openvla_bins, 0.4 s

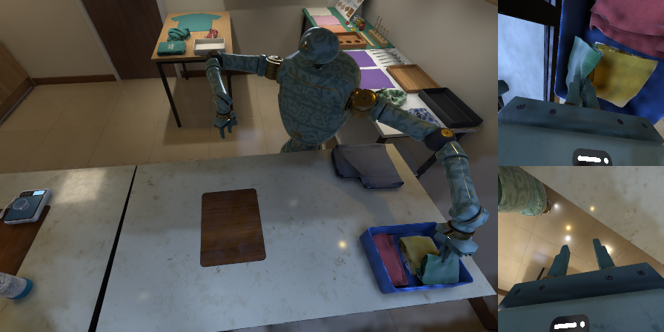R -121 -173 1188, 0 61 79, -63 61 -47, 44. L 705 334 805, 4 88 47, -8 -47 88, 8. Base. Camera 981, -1 -61 -79

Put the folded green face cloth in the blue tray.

128 128 128 128 128 128 103 126 119 161 148 126 129 10 128 128 128
